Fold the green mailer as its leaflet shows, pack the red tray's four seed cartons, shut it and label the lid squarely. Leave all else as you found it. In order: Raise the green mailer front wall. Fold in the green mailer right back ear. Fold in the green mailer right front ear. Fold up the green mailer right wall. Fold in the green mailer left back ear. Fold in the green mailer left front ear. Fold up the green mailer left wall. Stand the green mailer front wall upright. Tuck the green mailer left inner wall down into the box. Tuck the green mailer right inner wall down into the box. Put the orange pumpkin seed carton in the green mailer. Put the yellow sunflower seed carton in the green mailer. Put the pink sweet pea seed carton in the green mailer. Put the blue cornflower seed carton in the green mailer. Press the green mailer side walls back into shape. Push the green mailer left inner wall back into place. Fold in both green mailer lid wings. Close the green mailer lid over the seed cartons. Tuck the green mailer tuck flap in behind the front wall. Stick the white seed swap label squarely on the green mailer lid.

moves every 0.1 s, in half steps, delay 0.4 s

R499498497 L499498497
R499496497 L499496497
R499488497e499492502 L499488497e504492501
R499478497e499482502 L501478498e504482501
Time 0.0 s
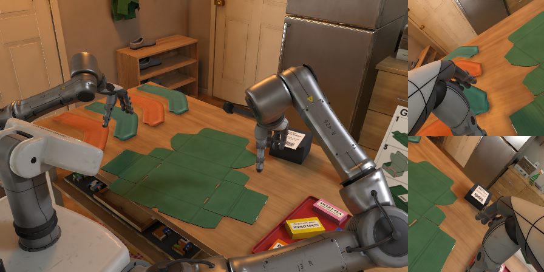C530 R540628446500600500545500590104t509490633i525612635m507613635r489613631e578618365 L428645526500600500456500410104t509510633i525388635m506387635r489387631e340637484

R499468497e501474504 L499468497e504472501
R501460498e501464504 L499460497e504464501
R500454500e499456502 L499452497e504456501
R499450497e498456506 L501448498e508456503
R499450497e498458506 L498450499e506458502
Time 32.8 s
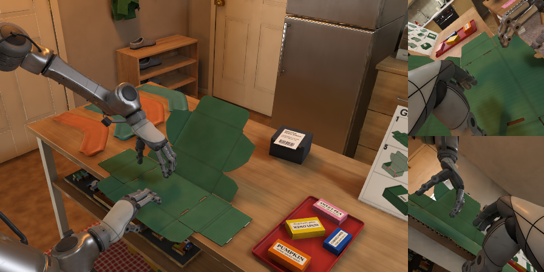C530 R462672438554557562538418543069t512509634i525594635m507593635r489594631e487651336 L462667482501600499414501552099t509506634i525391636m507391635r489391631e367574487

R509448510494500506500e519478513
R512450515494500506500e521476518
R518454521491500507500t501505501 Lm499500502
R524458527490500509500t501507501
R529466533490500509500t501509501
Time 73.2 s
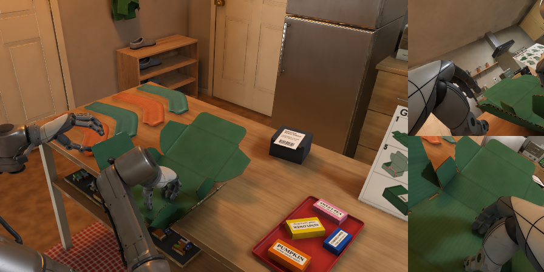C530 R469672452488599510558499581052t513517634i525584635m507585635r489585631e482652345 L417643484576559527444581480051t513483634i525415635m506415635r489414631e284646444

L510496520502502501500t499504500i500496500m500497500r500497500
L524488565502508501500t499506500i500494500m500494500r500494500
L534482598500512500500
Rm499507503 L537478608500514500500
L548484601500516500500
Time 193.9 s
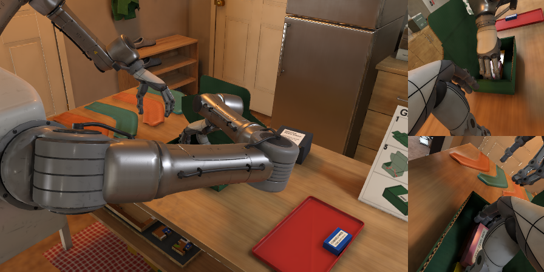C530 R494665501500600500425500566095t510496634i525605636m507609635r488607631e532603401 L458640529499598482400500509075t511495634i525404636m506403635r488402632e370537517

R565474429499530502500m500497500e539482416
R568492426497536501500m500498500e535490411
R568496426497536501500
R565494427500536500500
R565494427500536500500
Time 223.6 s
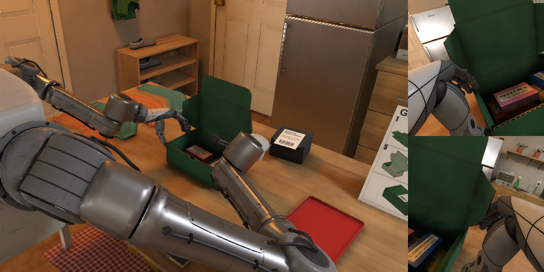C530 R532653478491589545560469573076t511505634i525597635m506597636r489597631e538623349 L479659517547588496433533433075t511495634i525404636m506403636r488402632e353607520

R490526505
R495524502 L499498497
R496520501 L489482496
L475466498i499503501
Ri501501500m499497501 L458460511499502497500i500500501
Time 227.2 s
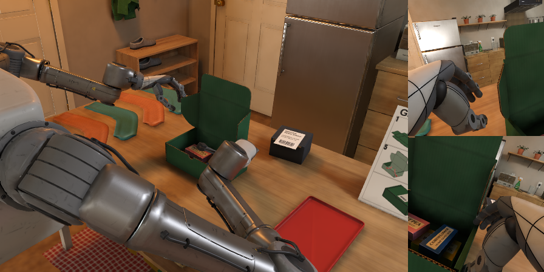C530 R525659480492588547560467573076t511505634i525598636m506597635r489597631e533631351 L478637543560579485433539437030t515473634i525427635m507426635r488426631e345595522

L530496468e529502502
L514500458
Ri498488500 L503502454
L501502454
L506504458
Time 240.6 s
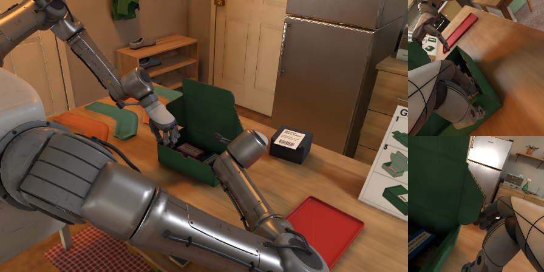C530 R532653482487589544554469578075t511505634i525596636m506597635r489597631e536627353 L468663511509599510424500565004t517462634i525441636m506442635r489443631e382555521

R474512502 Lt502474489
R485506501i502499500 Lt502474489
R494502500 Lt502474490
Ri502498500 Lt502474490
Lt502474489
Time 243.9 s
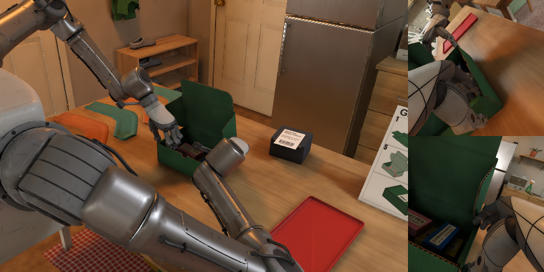C530 R519659483487588545553467579076t511505634i526597635m506597635r489597631e530636354 L468662511509599510424500565030t515473634i525427636m507427636r489426631e382555521

L443460518486476491500
L438472527482470490500
Rt500501501 L447476532483468488500
L458482536483470488500
Ri496495501 L464484536482470490500
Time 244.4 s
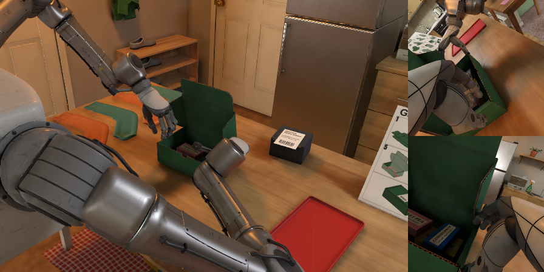C530 R519659483487588545553467579076t511505634i525597635m506597635r489597631e530636354 L463649511511599507419504559029t515472634i525427636m507426636r489426631e374546520

L470484538482470490500
L477484536483468488500
L486484535483468488500
Ri495495500 L495484534483468488500
Rt500501499m504500500 L503484533483470488500
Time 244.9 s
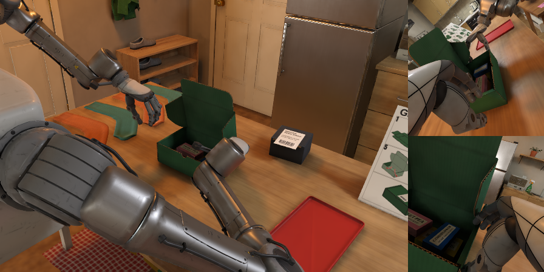C530 R519659483487588545553468579076t511505634i525597635m506597635r489597631e530636354 L452644519519598497408519535029t515472634i525427636m507426636r489426631e349551521

L512484532483470488500
L519484530483468488500
Rm504500501 L522484529483468488500
L524484527485468488500
L526484528485468488500
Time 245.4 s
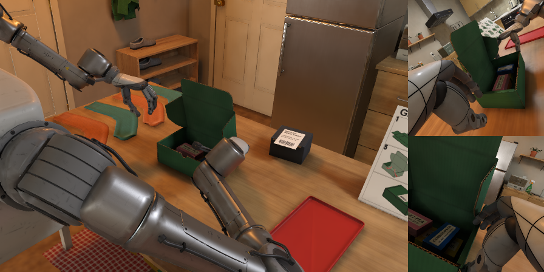C530 R519659483487588545553468579075t511505634i525597636m506597635r489597631e530636354 L450639529533594488406533501029t515472634i525427636m507426636r489426631e335560519

Ri495495500 L529484527484468486500
L532486524484468486500
L537488521485468488500
Rt500501501m505501500 L545490518485468488500
L550490513484468486500
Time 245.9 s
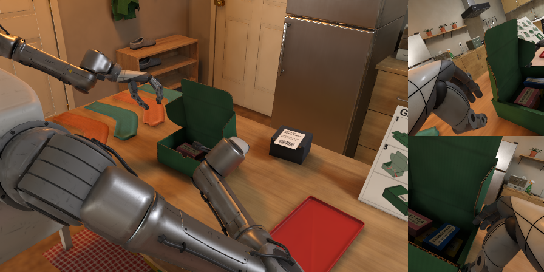C530 R519659483488588545553467578075t511505633i525597635m506596635r489597631e530636354 L456635537546588485414540469029t515472634i525427636m507426636r489426631e330575519

L554492510484470486500
Ri494494500 L556492498489476490500
L556494484494484494500
L545498469
L527504459
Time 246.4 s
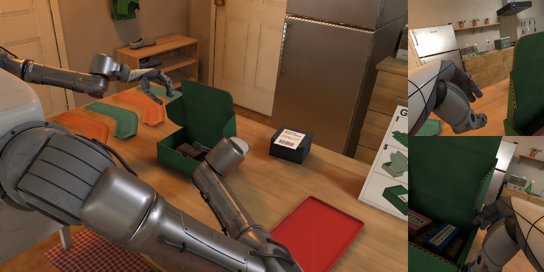C530 R519659483488588545553467578075t511505634i525597635m506596635r489597631e530636354 L468632543559579486431541440029t515472634i525427636m507426636r489426631e333597518

L513508456
Rt500501499 L507512456e509522493
Rm505502500 L507512460
L513510462
Rm506502500 L514508471
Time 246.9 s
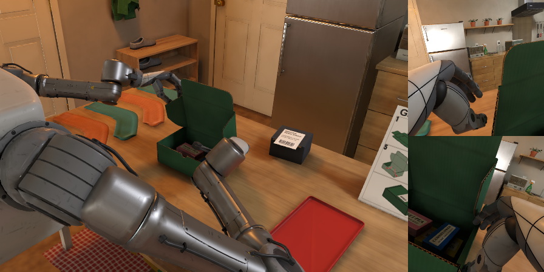C530 R519659483487588545553468579075t511505634i525597635m506596635r489597631e530636355 L479632537563577489439540432029t515472634i525427636m507426636r489426631e343611516

Lt500502501
hold
Ri493493500 Lt500502501
Lt500501500
Rt500500501 L498500493
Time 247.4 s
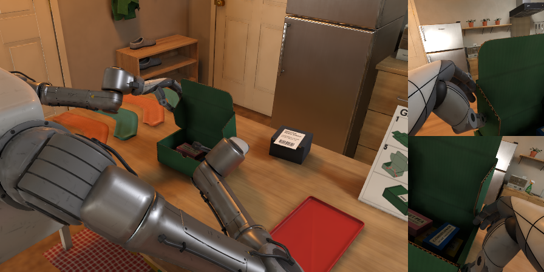C530 R519659483488588545553467578075t511505633i525597635m506597635r489597631e530636354 L481634528563577489439541432028t515471634i525427636m507426636r489426631e345617515

L491504484
L487506476
L485508476
L485512476i499503499
L484516473t500500499
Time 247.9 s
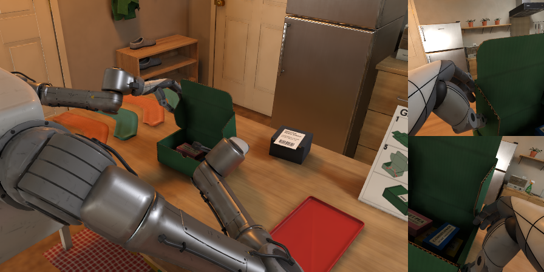C530 R519659483488588545553467578075t511505633i525597635m506597635r489597631e530636354 L481635528563577489439541432030t515473635i525426636m507426636r489426631e345617514

Rm506502501 L486518474i499507498
Rt500502500i492496500 L487520476i499509498m499503499
R503508499500502506500i491497499 L490520480501504503500t500495500i499507499r500503500
R503508499504502514500t501504500i490499499m505504501 L492522480502510507500t501486497i499512498m500506498
R504510499506500519500i490500499 L493522483505516510500t502475493i498520496m500510497
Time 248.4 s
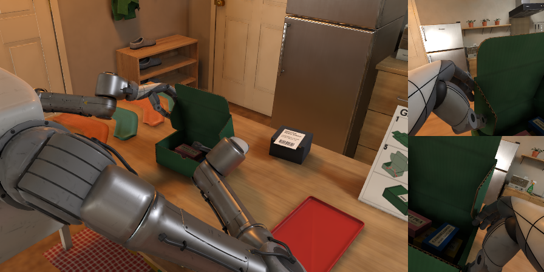C530 R519659483487589544551468580075t511504634i526594636m507596635r489597631e530635355 L476637522564576489439541432035t515473634i525420636m507424636r489426631e342621512

R504510499509500522500t501505500i490501500 L493522483506520513500t503470488i498527494m500514496
R504508499508504520500t501506500i489503500m504505502 L494524481506520513500t501479491i498525494
Rt501507500i489505499m504506502 L494526481506520513500t499492496i499522495m501511497
Rt501508501i488506499m504506502 L494530481508520513500t497503502i499518496m501508498
Ri488507498 L496532482506518513500t497508504i499515498m501506499
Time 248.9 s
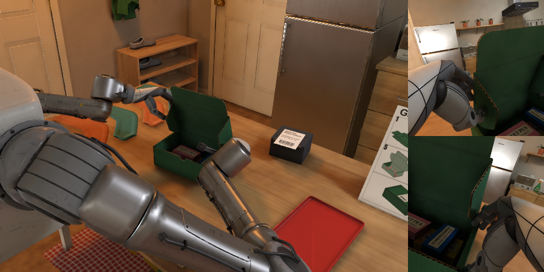C530 R519660483480587545548469582075t511502633i527591635m507595634r489597631e532633353 L474640520560579488434542438021t518457630i525417636m506423635r489429631e339620512

Rt501508500i487508498m505506502 L496532482504514512500t496512505i499513498m500505499
Rt501509501i486510498 Lt497512504i499511499m500505499
Rt501510501i485511498 Lt497510503i500511499m500505499
Ri484512498m506505502 Lt498502500i499515498m500508498
Ri483512498 Lt500491497i499521497m500511498
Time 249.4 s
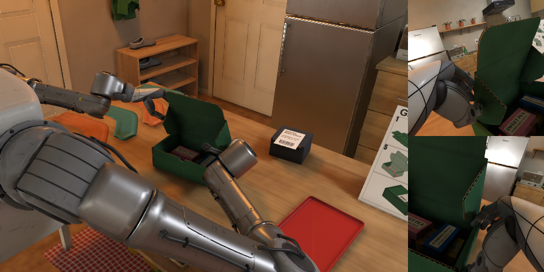C530 R519660483474587543546472584075t511502633i528590636m506596635r489597631e534630352 L472642519553584487423541451016t519452629i525418636m506423635r489429631e338611515

Rt502510501i483513498 L503518486495498502500t501479492i499527495m500515497
Ri483514497 L503510486488488498500t502478490i499530493m500516496
Ri483515497m506504501 L505504487486480493500t500484492e504546482
L507498492484476490500t498496498i498522495m500510497
R504502506507518504500t502510500i481516496 L511492499487478489500t497505503i499514498m500505499
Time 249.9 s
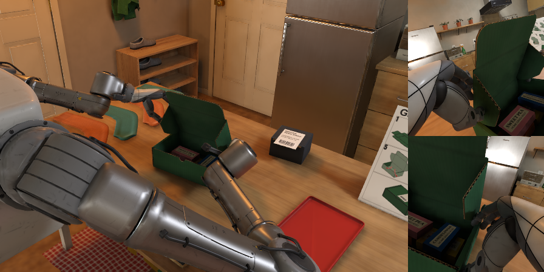C530 R519660482474587542546473584075t511504634i529591636m506598635r489597631e534629352 L471642518552584487422541453027t517460631i524414636m506420635r489429631e337609516

R502502507503520497500t502510501i481516496m504503500 L514486507490484492500t497510504i499508499m500502500
R502500507501522490500m504502500 L515484512494490494500t496513504i500504499m500499500
R500500506498522487500 L514484515t497511503i500502499m500499500
R498500506496522486500t501505500m504498499 L513484517500498500500t497510503
R497500503496520486500i482509497 L514484520t498508502
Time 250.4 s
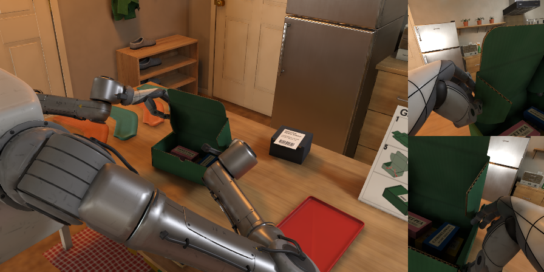C530 R519660482476587543546472584075t511506634i530595636m508600637r489597631e534630352 L474640519562578489437541434007t519450628i525424635m506428634r489429631e338620511

R497500501497514490500t500501500i483507497m505495499 L510488514i499504499m501500500
Rt500499500i484505497m506493499 L504492506t499504501i499504500
R502500501502508501500t500498500i486504498m506492499 Lt499499500i499505499
Rt500497500i487501499m507491499 L499498497t500494499i500507499m500501500
Rt499497500i488501499m507491499 Lt500494499
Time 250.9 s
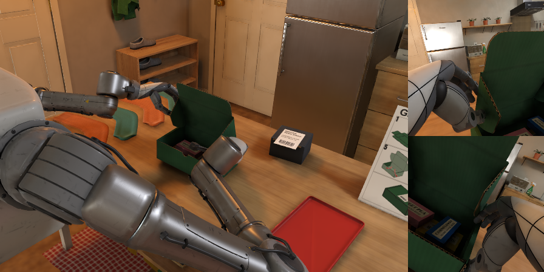C530 R519660483493591540550468581075t512512634i524602635m505603636r489597631e531634356 L478636524563577489440540431026t516466633i525422635m506427635r489429631e343620512

Rt499497500i488500499m507491499 Lt500495499m500502500r499501500
Rt499497500i489499499 Lt500498499r499502500
Rt499496500m508491499 L496502499t499502500i499503499m500499500r500499501
Ri490499499 L493510502t497513501i500494500m500489501r500488501
Ri490498499 L490516505t496525502i500483501m500478501r500482501
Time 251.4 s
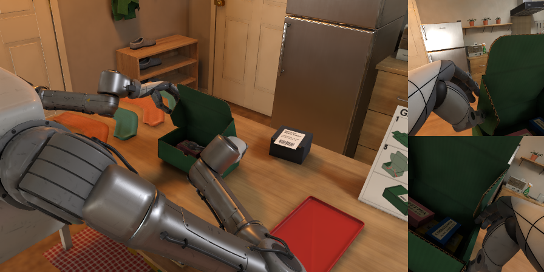C530 R519660483495591541551467580076t512508634i523601635m504599635r489597631e530635357 L478636525563577489440540431023t516465633i525423635m507428635r489429631e343620513

Rt500497499i491498499 L489516507t495527501i500481500m500478500r500478500
L485512518t496523499i500484499r500483499
Ri492498500m509492499 L479506535t498515498i500494499
Ri492497500 L470504549t499504499i500499500
Rt500501500m510492499 L464506555t500498500
Ri492497500 L466518550502496507500e480472508
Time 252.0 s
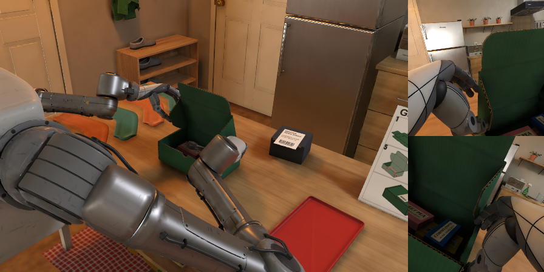C530 R519660484495591541552467579077t511505634i523599635m504597635r489597631e530636357 L477639526563577489440540431060t513486635i525409636m507409636r488413632e341621512

Ri492496500 L477536536503492516500e499478510
Rm509493499 L488546515505490521500e514494507
Rm509493499 L499544491507488522500e524506504
Ri491496499m509494499 L503538473505488521500e527512503
L507530462505492516500e529516502
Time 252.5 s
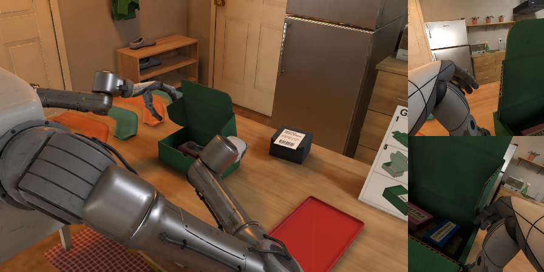C530 R519660484495591542552467578077t511504633i524599635m506596635r489597631e529636357 L469642538562578490439539431076t511496633i525403635m507404635r488403631e335616513

Ri491495499 L505520466502494511500
Ri491495500 L503508480
Rm509495500 L500500494501500503500
Ri491495500
Rm509496500
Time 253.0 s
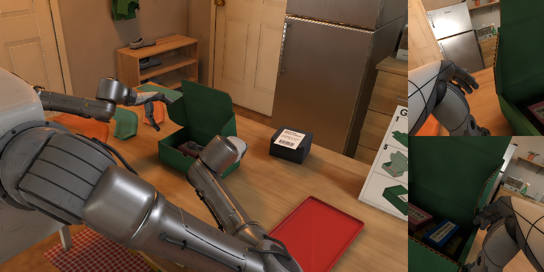C530 R519660484496591542553467578076t511504633i525598635m506595635r489597631e529636357 L468653537548588499440532427075t511495633i525403635m507404635r488402631e339617513

Ri491494500 L504500489500502500500
L514502471500506500500
Rm510497500 L519504462500506500500
R499504497 L516502461
Ri491493500 L511504468
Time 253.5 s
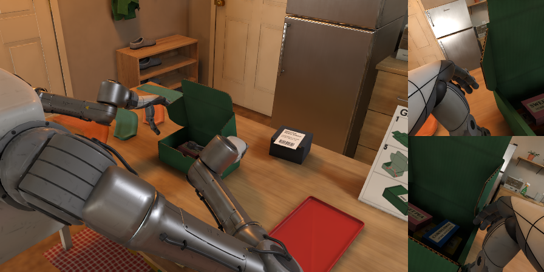C530 R519660484496591542553467578076t511504633i525598635m506595635r489597631e529636357 L468654534546589500440531426075t511495633i525403635m507404635r488402631e341618513

Ri490493500m509498500 L510508476
L510508484
Rm510499500 L505504491
Li501501500
Ri490493500 Li501502500
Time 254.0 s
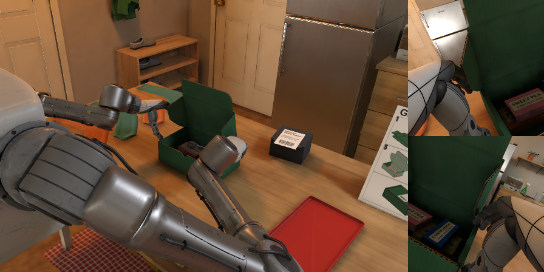C530 R519660484496591542553467578076t511504633i526598635m507595635r489597631e529636357 L472656527546589499438531428076t511495633i525403635m507404635r488402631e344621512

Rm510500499
Ri490492499 L501500496
Rm510501499 L504500495500500500500
L506504494500498500500
L504508495i502502501
Ri490491500m510501500 L501514496
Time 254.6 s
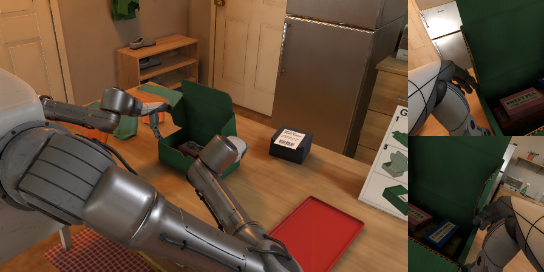C530 R519660484496591542553467578076t511504633i525598636m507595635r489597631e529636357 L473657525546589499438531428076t511495633i524403635m507404635r488402631e345623512

Rm510502500 L501516498
R499500497 L501514496
R499494497i489490500
R500488500m510503500
R503482499 L503510499i500504500
